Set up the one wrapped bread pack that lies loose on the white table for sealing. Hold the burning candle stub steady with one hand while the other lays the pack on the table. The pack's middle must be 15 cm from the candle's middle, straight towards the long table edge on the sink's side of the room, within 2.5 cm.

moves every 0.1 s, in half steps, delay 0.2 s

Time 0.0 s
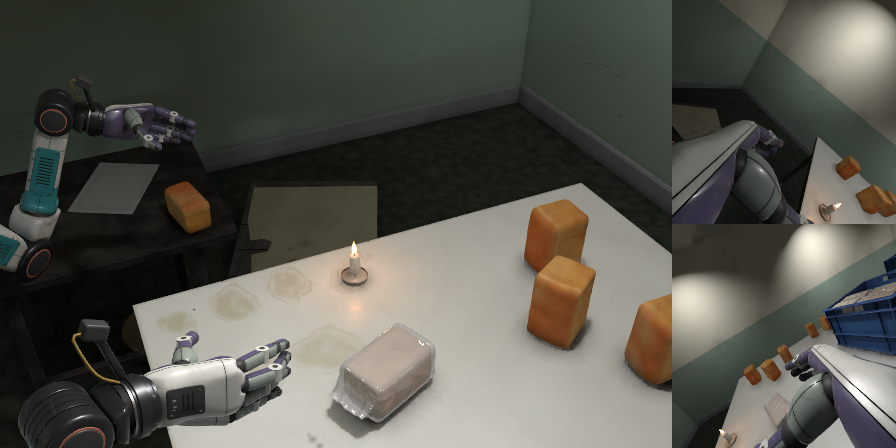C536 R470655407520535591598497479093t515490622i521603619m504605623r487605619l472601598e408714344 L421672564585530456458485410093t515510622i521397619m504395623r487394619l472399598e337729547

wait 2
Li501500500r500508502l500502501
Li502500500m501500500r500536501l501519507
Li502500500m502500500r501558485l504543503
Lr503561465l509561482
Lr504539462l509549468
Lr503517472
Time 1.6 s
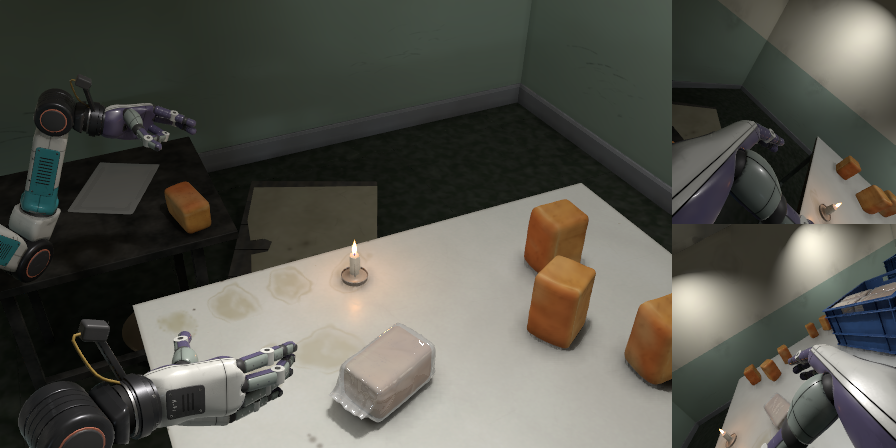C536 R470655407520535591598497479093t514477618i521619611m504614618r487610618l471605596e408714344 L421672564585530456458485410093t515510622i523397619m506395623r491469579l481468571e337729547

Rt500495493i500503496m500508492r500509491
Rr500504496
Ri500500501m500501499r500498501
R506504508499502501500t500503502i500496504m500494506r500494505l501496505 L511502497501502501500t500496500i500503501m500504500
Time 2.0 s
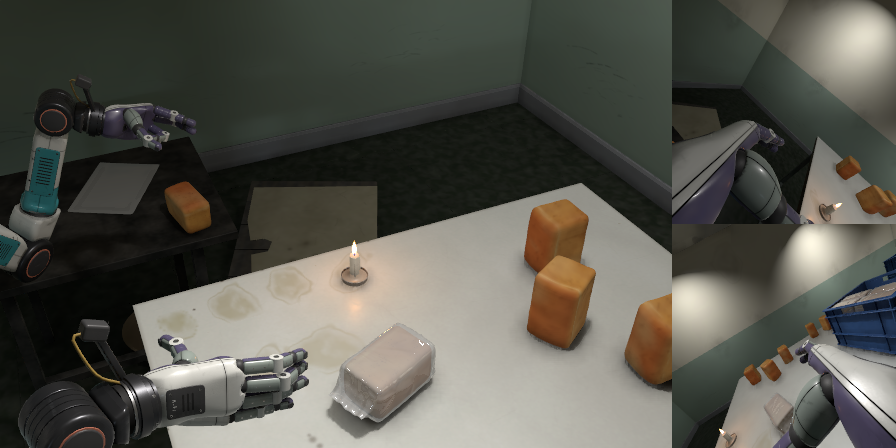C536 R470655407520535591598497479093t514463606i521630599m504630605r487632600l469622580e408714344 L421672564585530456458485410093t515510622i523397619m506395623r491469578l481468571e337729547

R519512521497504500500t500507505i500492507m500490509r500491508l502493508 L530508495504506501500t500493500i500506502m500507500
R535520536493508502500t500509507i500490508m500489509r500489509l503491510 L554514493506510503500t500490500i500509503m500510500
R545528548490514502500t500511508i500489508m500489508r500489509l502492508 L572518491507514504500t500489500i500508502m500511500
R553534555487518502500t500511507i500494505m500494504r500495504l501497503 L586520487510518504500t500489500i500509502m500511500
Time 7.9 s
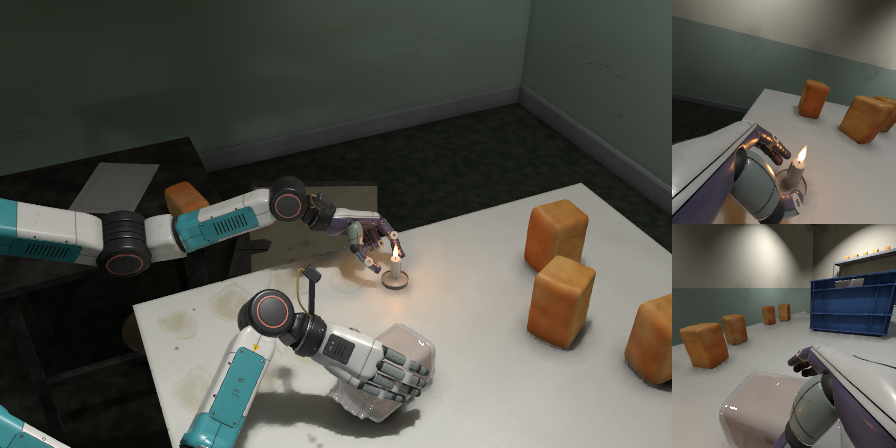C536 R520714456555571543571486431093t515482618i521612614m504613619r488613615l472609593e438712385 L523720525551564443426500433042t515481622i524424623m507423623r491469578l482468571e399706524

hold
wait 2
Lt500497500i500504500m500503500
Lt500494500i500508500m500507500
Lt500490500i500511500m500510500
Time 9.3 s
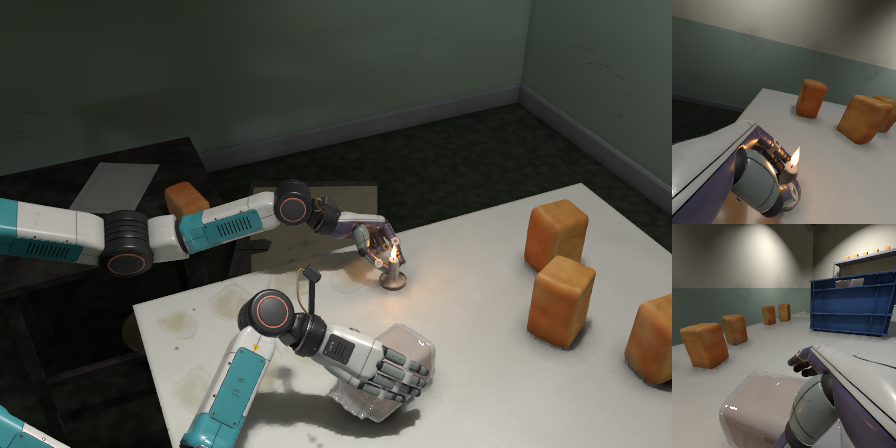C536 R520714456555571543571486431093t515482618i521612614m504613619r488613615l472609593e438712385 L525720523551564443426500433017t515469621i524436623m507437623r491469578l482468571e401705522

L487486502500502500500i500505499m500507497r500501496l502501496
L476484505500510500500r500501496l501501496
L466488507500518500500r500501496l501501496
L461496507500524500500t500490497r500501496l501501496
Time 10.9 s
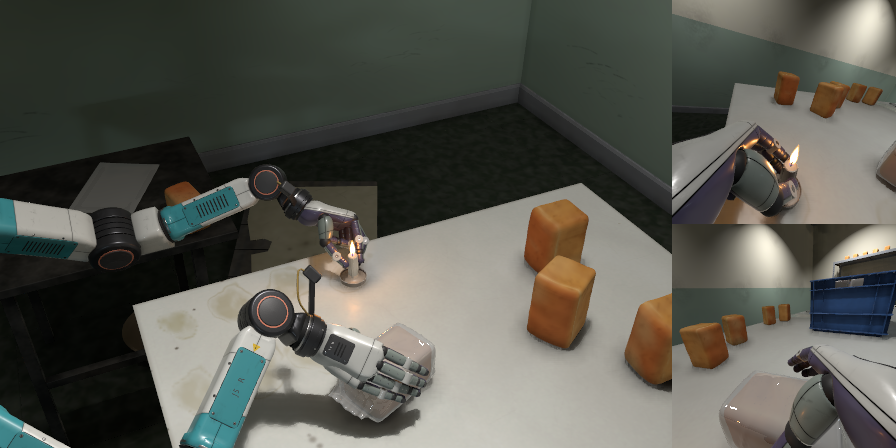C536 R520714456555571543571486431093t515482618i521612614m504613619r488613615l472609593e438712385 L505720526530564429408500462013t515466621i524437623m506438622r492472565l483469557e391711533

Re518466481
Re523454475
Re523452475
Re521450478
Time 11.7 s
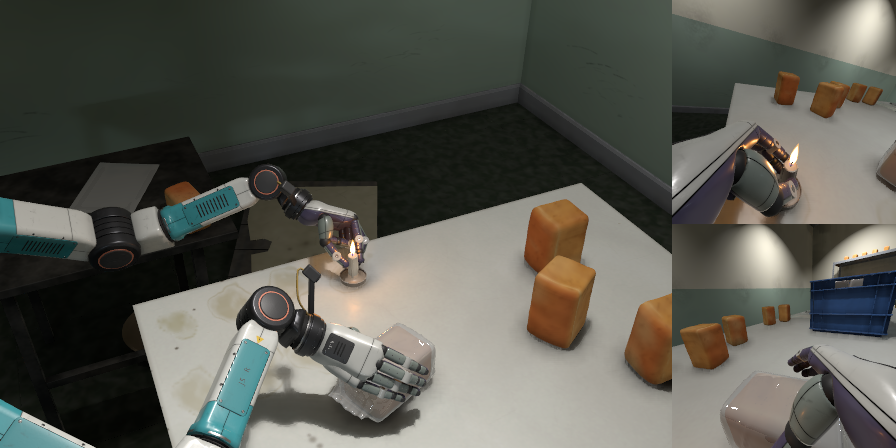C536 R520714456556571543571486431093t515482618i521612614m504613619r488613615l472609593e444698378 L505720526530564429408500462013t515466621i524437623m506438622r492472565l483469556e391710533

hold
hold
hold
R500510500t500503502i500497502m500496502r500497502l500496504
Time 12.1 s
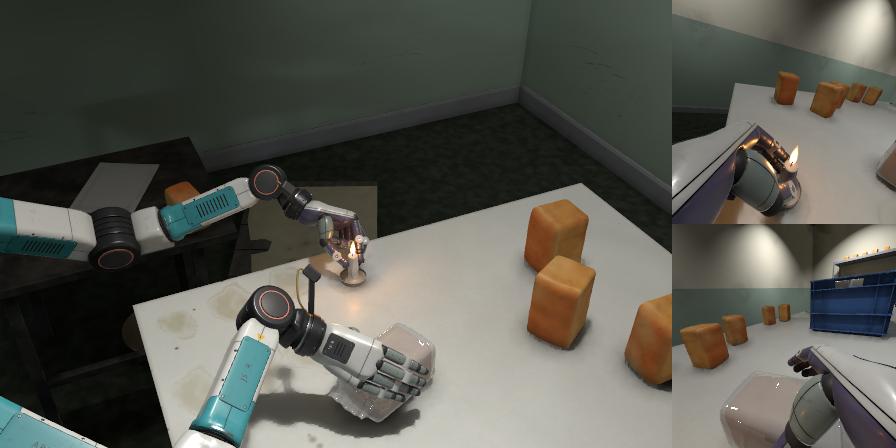C536 R520714456555571543571486431093t515482618i521612614m504613619r488613615l472609593e446694377 L506720526530564429408500462013t515466621i524437623m506438622r492472565l483469556e391710533

R501518501t500507504i500494504m500492504r500493504l500493506
R501514501t500510504i500491505m500489504r500490504l500491506
Rt501510503i500490504m500489502r500489503l500491505
Ri500489503m500489500r500489501l500492505
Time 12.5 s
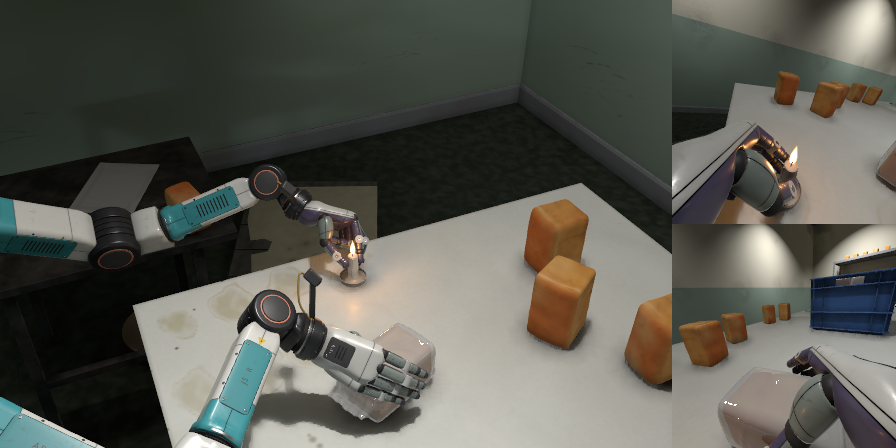C536 R520716456555571543571486431093t514486620i521608617m504608622r488609618l472604597e445695377 L506720526530564429408500462013t515466621i524437623m506438622r492472565l483469556e391710533

Ri500490503m500489500r500490500l500495503
Rt500506500i500495502m500490500r500490500
Rt499507500m500494500r500496500l500496502
Rt499510500i500497501m500495500r500495500
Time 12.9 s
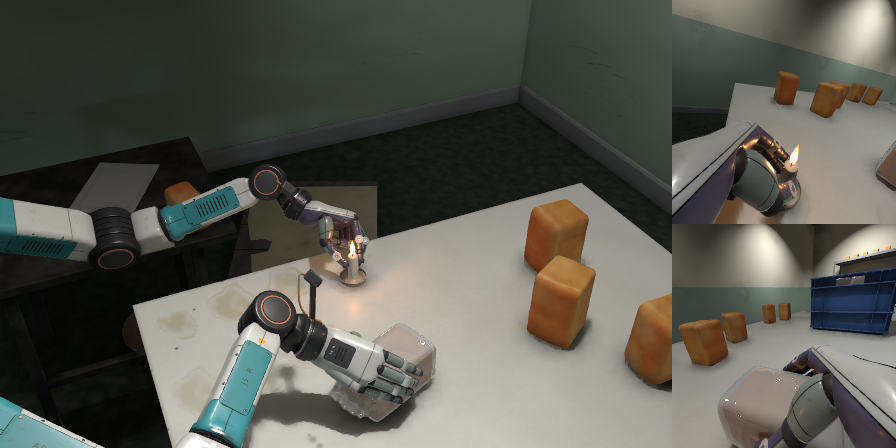C536 R520716456555572543571486431087t516493622i521595621m504594623r488595620l472596601e445695377 L506720526530564429408500462013t515466621i524437623m506438622r492472565l483469556e391710533

Rt499511500i500496501r500497500l500496502
Rt499499500i500495501m500497500l501500500
Rt499502500i500499500m500499500r500497500
Rt499508500i500497500m500497500r500495500l500499500
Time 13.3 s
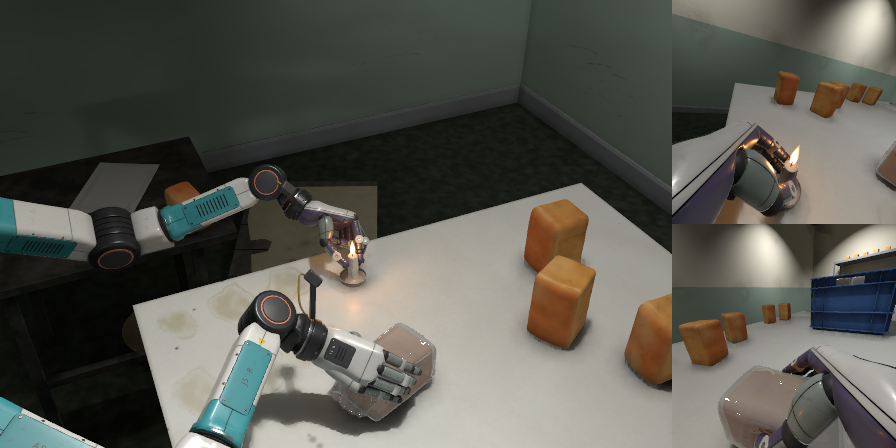C536 R520716456555572543571486432077t516499622i521593622m504591623r488590619l472594602e445695377 L506720526530564429408500462013t515466621i524437623m506438622r492472565l483469556e391710533

Rt500516500i500494501m500496500r500496500l499499500
Rt500518500i500492501m500494500r500496500l499501500 Li499506498m500506498r500499498
R499496501t500517500i500491502m500493500r500495500l499508496
R496482504i500492501r500494500
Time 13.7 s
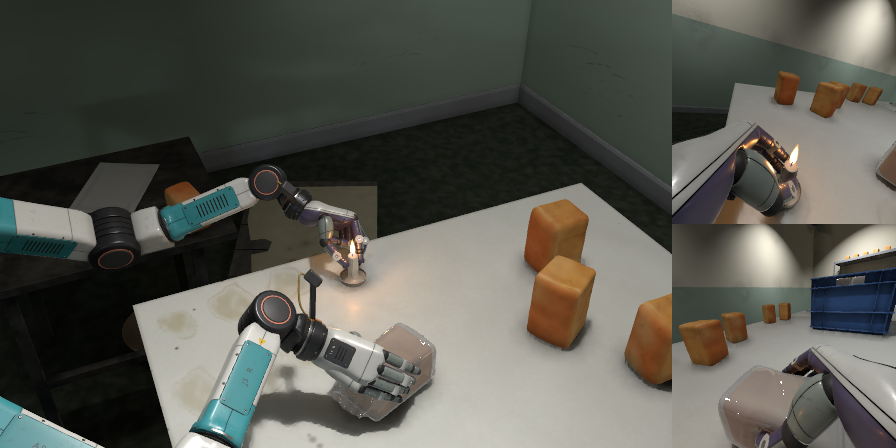C536 R520716456555572543571486432073t516502622i521590622m504589623r488589619l472595602e445695377 L506720526530564429408500462013t515466621i524437623m506438622r492472565l483469556e391710533

R490464510m500494500r500494500l500501499
R478452526501498499500t499511499l501500500
R465448544501496499500t499510499i500497500m500497499r500495500l500501500e514484526
R448464561500492500500t499508499i500498500l500503498e514490538
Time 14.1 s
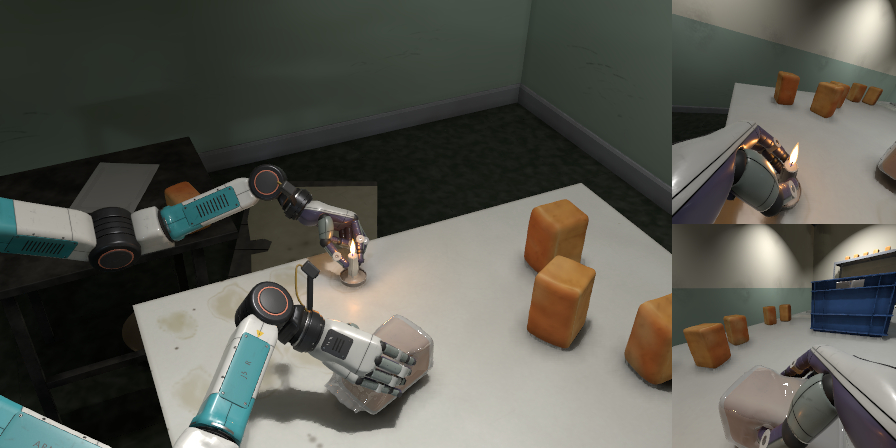C536 R519712458555571543572486432065t516506623i521585623m504585623r487586619l471601599e446694378 L506720526530564429408500462013t515466621i524438622m507438622r492471564l483469556e391710533

R437484576500490500500t500506500i500499500m500498500r500495500l500501500e510502548
R433498580500488500500t499505500e506510552
R433500580500486500500t499504500e502512554
R433502580500486500500t499504500i500499500m500498500e500512555
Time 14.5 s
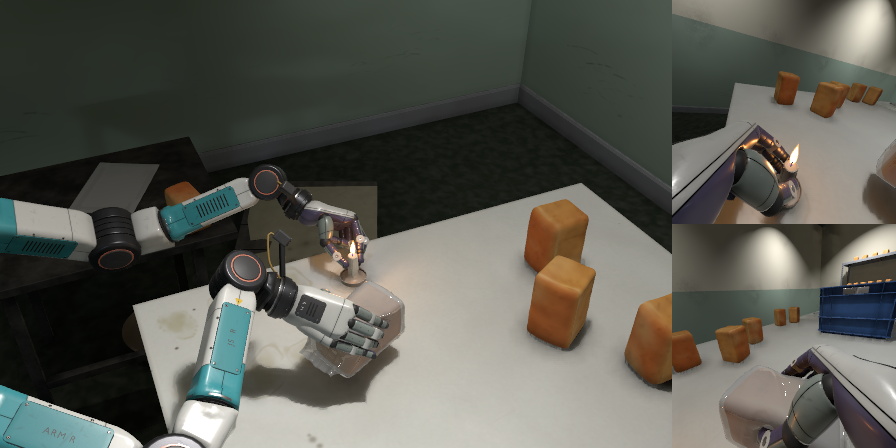C536 R507706473552571547576486436067t516505622i521587623m504586623r487585619l472603598e448693386 L506720526530564429408500462013t515466621i524438622m507438622r492471564l483469556e391710533

R433504580500486500500t499504500e500510558
R435502578500486500500e499510559
R437502576500486500500t499504500e495508561
R443504570501488501500e492506558
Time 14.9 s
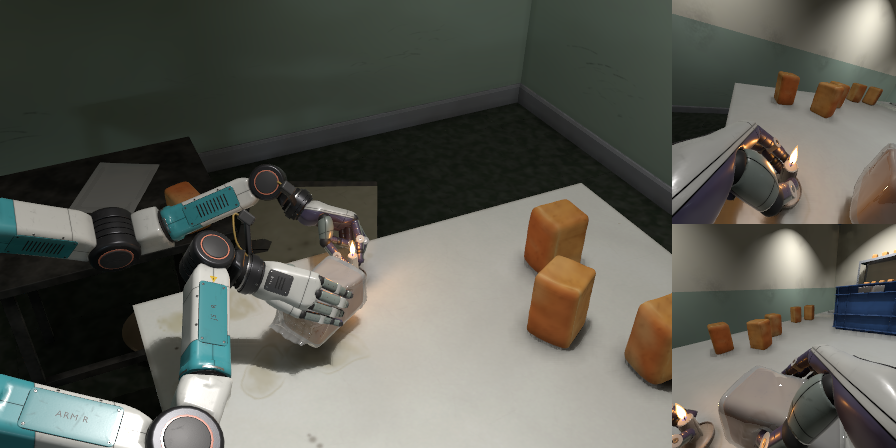C536 R493707491547571552582486445070t516502622i521588623m504586623r487585619l472602598e449695399 L506720526530564429408500462013t515466621i524438622m507438622r492471564l483469556e391710533

R448506561501492501500t499505500e490506554
R455510551500494500500t500507500e490508548
R462512544t500508500i500497501e490510543
R471514533e490508534
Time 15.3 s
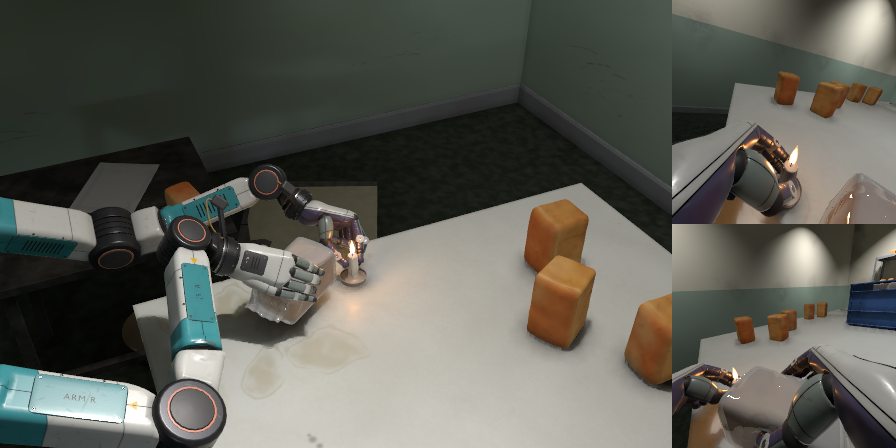C536 R481708506543571556586486451071t516501622i521588623m504586623r487585619l472602598e448697411 L506720526530564429408500462013t515466621i524438622m507438622r492471564l483469556e391710533

R480510525
R489506512t499511499i500496500m500497499
R494502503t500513499i500495500
hold
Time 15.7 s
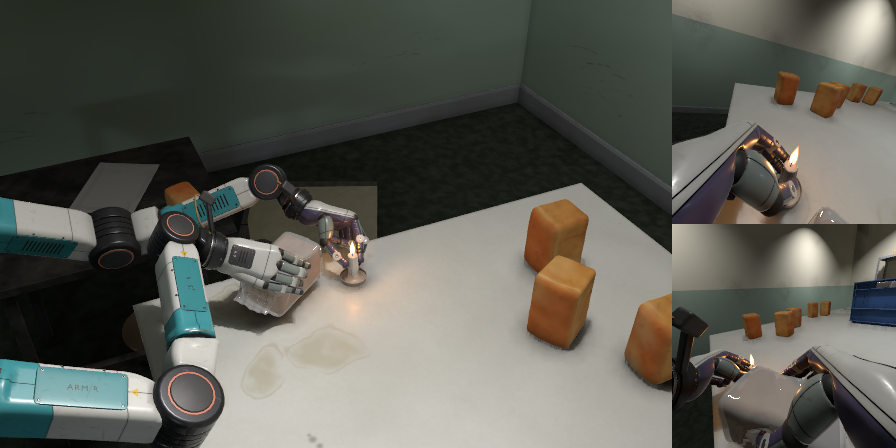C536 R476711512543571556586486452070t516501622i520587623m504586623r487585620l472602598e445699419 L506720526530564429408500462013t515466621i524438622m507438622r492471564l483469556e391710533

Rt499508500i500497500
Rt499506500i500498500m500498500
Rt499505500i501499500r500495500
Rt499505500
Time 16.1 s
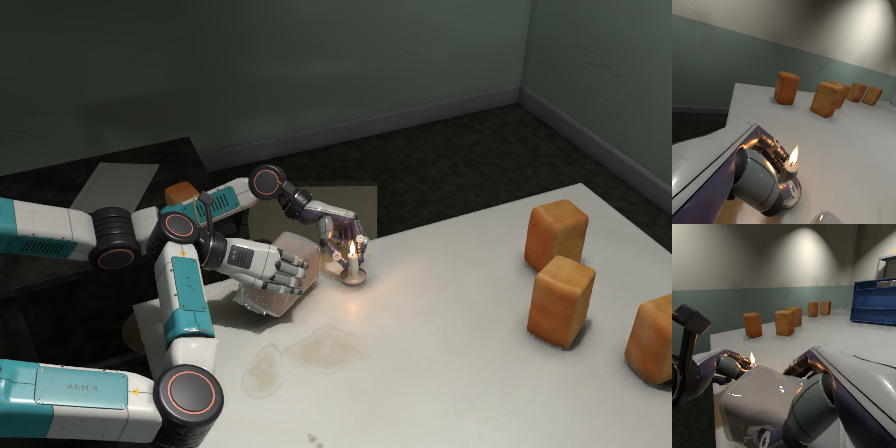C536 R475711513543571556586486452066t516504622i520586623m504585622r487585619l472602598e445699420 L506720526530564429408500462013t515466621i524438622m507438622r492471564l483469556e391710533

Rt499504499
Ri500499500r501500500
R500500500
R500508503t499503500
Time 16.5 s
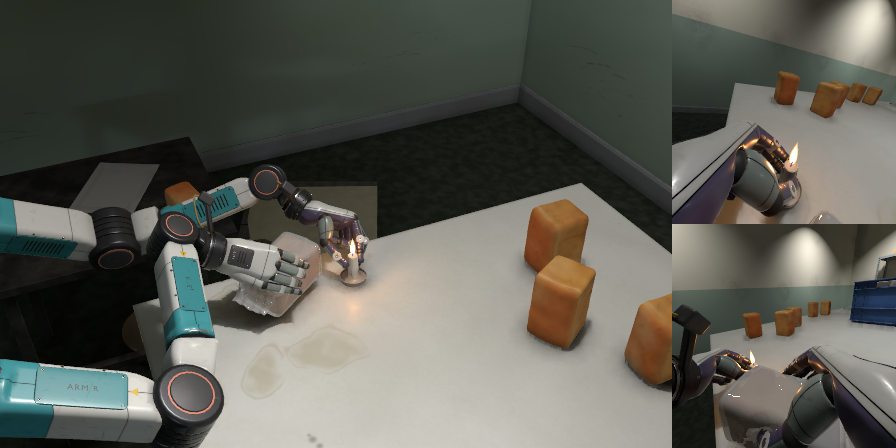C536 R475711513543571556586486452068t516503622i521587623m503585623r487584620l472602598e445699420 L506720526530564429408500462013t515466621i524438622m507438622r492471564l483469556e391710533

R499518504r501500500
R496518504
R497512503
R499506501r500501500
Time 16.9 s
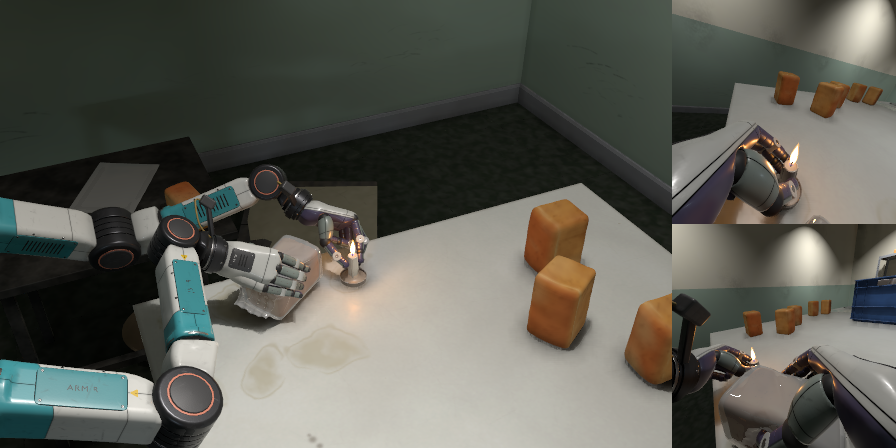C536 R475714514543571556587486452070t516502622i521588622m503586623r488587620l472602598e445700420 L506720526530564429408500462013t515466621i524438622m507438622r492471564l483469556e391710533

hold
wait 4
Rm500498500
hold
Rr499500500
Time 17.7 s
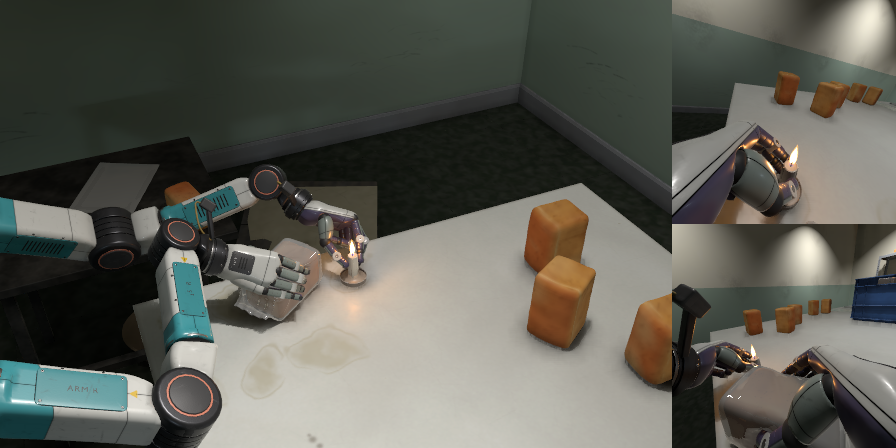C536 R475715514543571556587486452070t516502622i521588622m504586623r488589619l472602598e444701420 L506720526530564429408500462013t515466621i524438622m507438622r492471564l483469556e391710533

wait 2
Rt499506500m500497500
Rr501500500
hold
Ri500497501
Rm501496500
R500500500i500498500m500497500r500501500
Rt499498500i500506499m500506500r500507500l500501499
Rt499487498i500514496m500518498r500515498l500504497
Rt500484497i500518494m500521497r500518497
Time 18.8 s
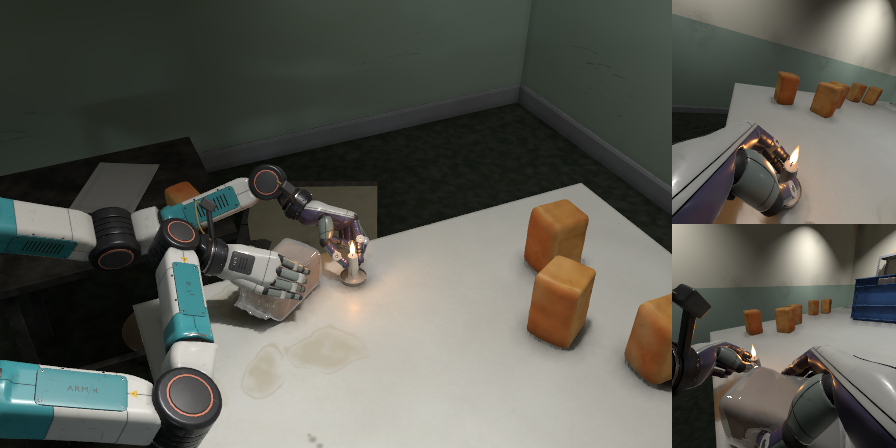C536 R475716514543571556586486452071t516502622i521588623m504587623r488591619l472602598e444701420 L506720526530564429408500462013t515466621i524438622m507438622r492471564l483469556e391710533

Rt500485496i500516493m501519496r500512498l500504497
Rt500491497i500509496m500509498r500507498
Rt500497499m500503499r500503499
Rt500501500l499501499
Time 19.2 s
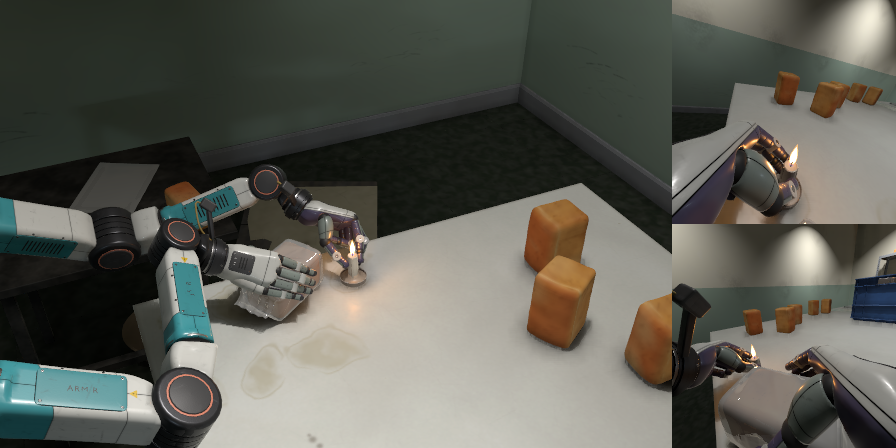C536 R475716514543571556586486452093t515486620i521606618m504608621r488608617l472607595e444701420 L506720526530564429408500462013t515466621i524438622m507438622r492471564l483469556e391710533

hold
Rl499500500
hold
Rl500499500
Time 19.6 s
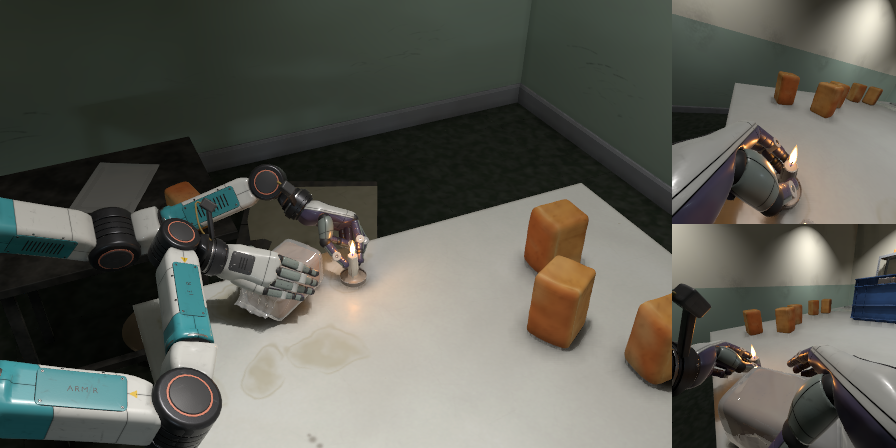C536 R475716514543571556586486452093t515484619i521610616m504611620r488611616l471608594e444701420 L506720526530564429408500462013t515466621i524438622m507438622r492471564l483469556e391710533

Rl500499500
R497492500 Lt501494498i499503499m500504499
R493476502l500499501 Lt500499500i500501500m500501500r500500499
R490454502l501499501e507478510 Lt500501500i500499500m500499500r500500499
R491434497e513466509 Lr499500500
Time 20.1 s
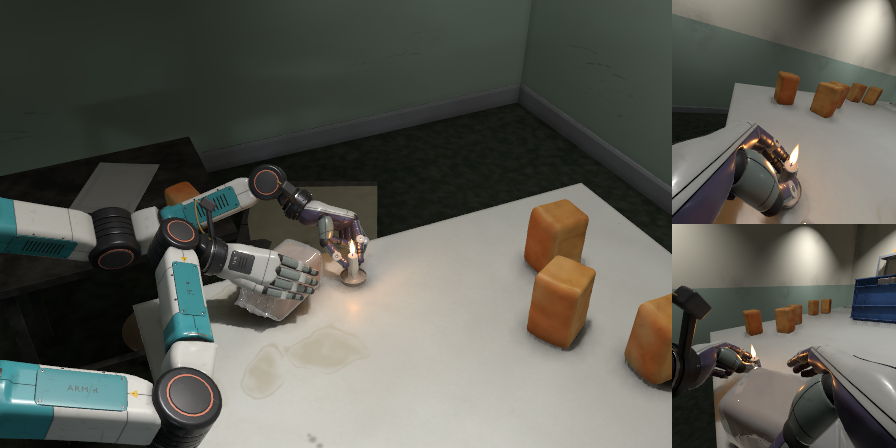C536 R475714514543571556586486452093t515484619i521610616m504611620r488611616l471607594e444701420 L506720526530564429408500462013t516466621i523437622m507438622r492471564l483469556e391710533

R497420486l500501500e517462502 Lt500501500i500499500m500499500r499500500
R506418467e521464484 Li500499500m500499500r500500499
R517426450e520468464 L499492504t500504500i500496500m500495500r501500500
R525442438e518476448 L492480517t500509500i500491500m500490500r500499505l500499504
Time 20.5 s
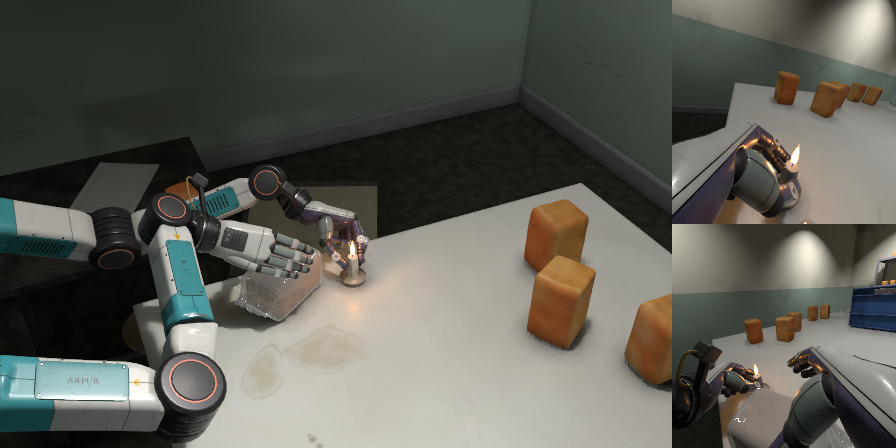C536 R473700512543571556587486452093t515484619i521610616m504611620r488611616l472607594e447695422 L506720526530564429408500462017t515468621i524436622m507437622r492472564l483469556e391710533

R526458437e515484443 L485466533t500512500i500487500m500488500r499499506l500500506
R524470443e512488446 L477452547t500510500m500491500l500499510
R521474451 L476440555r499498508l500500505
R516478460 L476434555i500499500l500500506
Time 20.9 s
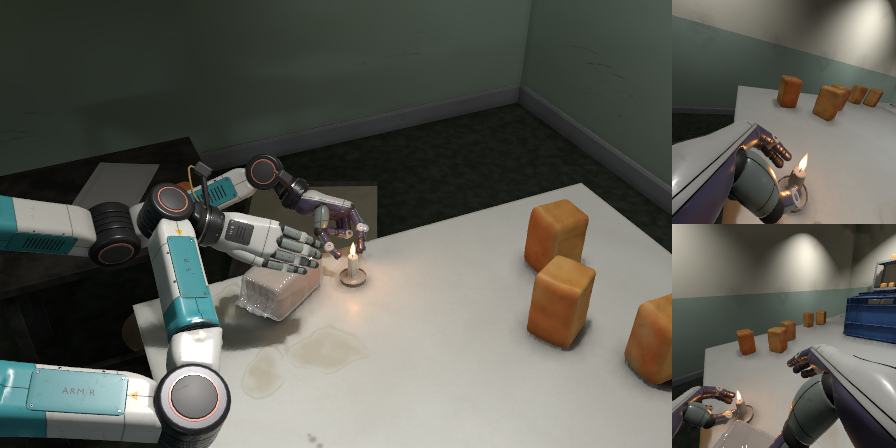C536 R478688499543571556587486452093t515484619i521610616m504611620r488611616l472608594e450689411 L504715531530564429408500461037t515478621i524425622m507426623r492471569l483469561e391709535

R510484471 L478436550r500499504l500500505
R505494486 L482440543r500499503
L484450534l500499502
L487460526l500499502
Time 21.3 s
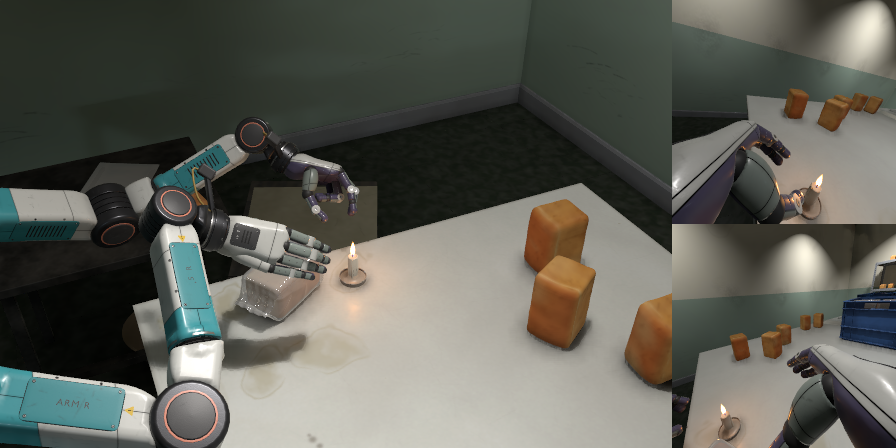C536 R481685492542571556587486452093t515484619i521610616m504611620r488611616l472608594e452688403 L499703542530564429408500461043t515481621i524422622m507423623r491469576l482469567e390703542

L491470519
L496486510l500499502
hold
R500498500 L499498499
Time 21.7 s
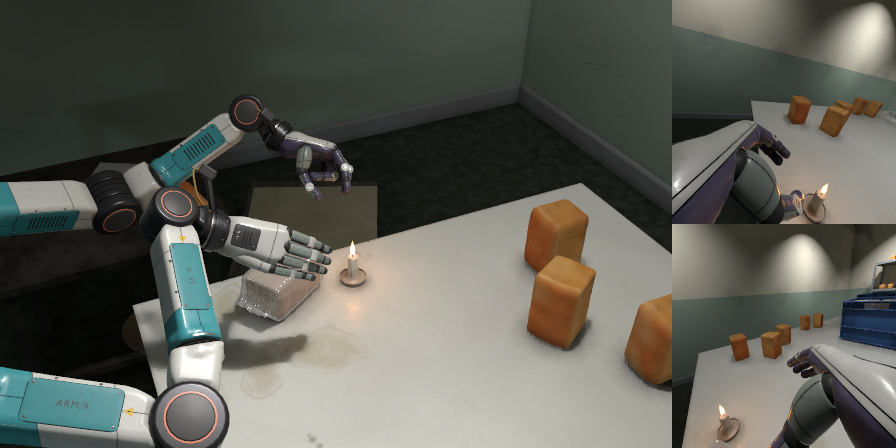C536 R482684491543571556587486452093t515484619i521610616m504611620r488611616l472608594e452688403 L496694548530564429408500462044t515482621i524423622m507423623r491468578l482468570e390698546

L499498499
hold
hold
hold
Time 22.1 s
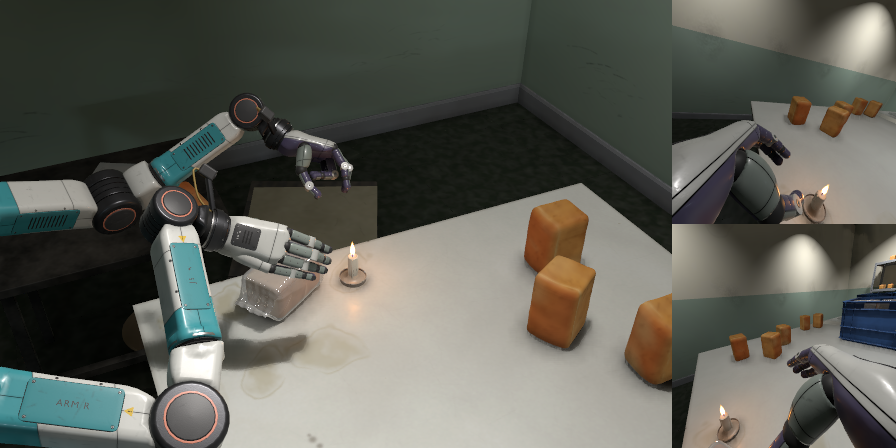C536 R482684491543571556586486452093t515484619i521610616m504611620r488611616l472608594e452688403 L496694548530564429408500462044t515482621i524423622m507423623r491468578l482468570e390697546

hold
hold
hold
hold
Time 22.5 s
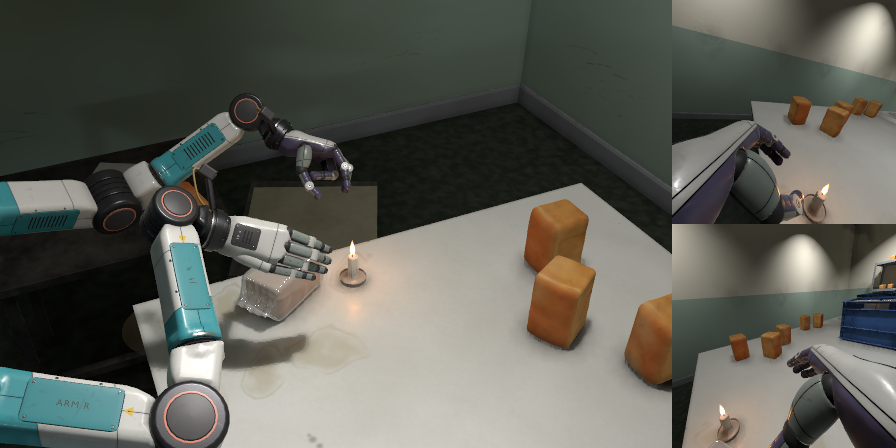C536 R482684491543571556586486452093t515484619i521610616m504611620r488611616l472608594e452688403 L496694548530564429408500462044t515482621i524423622m507423623r491468578l482468570e390697546

hold
